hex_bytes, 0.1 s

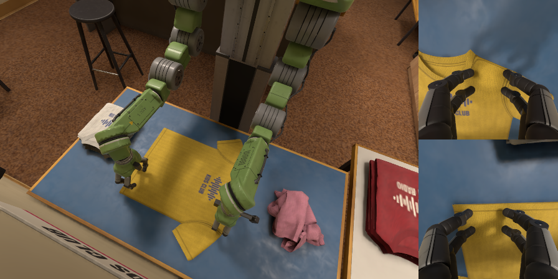R -236 759 305, 0 100 0, 41 0 91, 52, tips 18 -35 147, 18 34 146, -18 33 146, -18 -33 146. L 100 759 156, 0 100 0, -40 0 -91, 51, tips 18 33 146, 18 -33 146, -18 -33 146, -18 33 146. Base. Camera 1615, 5 85 53, 100 -6 0

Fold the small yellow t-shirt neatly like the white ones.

800800800800800800939800800800800800800800800800800800800800800800800800800919800800800800800800800800800800800800800800800
